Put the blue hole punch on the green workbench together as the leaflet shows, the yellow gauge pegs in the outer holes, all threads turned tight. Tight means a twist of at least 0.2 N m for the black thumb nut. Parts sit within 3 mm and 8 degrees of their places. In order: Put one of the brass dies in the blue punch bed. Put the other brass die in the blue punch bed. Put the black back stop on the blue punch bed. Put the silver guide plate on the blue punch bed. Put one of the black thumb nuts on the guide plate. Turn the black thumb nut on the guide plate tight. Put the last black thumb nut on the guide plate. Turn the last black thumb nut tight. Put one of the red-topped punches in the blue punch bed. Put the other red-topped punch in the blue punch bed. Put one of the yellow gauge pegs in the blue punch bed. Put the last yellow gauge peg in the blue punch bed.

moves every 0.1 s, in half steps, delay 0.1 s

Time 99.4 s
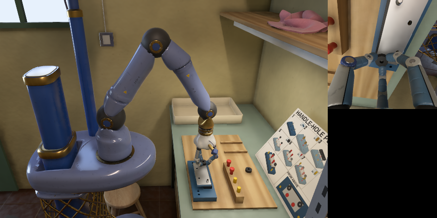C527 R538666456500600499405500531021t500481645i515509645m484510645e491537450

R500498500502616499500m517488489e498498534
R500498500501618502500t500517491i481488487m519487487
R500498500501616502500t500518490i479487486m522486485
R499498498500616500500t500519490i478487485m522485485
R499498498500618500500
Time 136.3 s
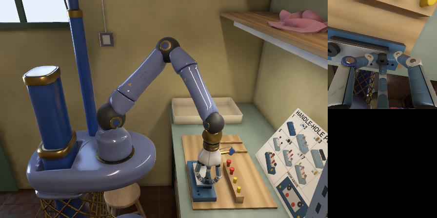C527 R538665429498600498472498404020t500481646i516509646m486509645e501551479

R497500504497616499500
R499500503497618499500e511538541
R499502503498618501500t500510496i487493494m510491494
R501502502498618501500t500503499i496498498m504497498
R501500502497608499500t500499500i501500500m500501500e509538529
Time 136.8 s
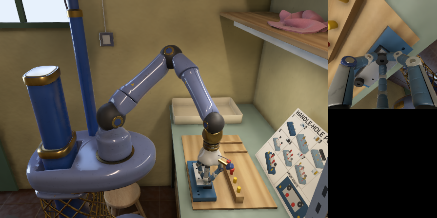C527 R538665430498600498400498494021t500480646i516509646m486509645e504560490

R500502500497568499500i501501500m499501500
R500502500500524500500t500499500i501501500m498500500
Rt500498500i501502500m498500500
Rt500496500i503502500m496501500
hold
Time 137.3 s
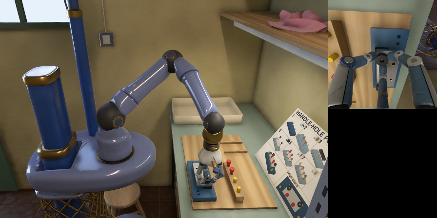C527 R539665430498600499411499545026t500478646i519510646m484511646e506565494

Rt500499500m496502500
Rt500499500i502501500m496502500
R499500498
hold
Ri501501500m499500500
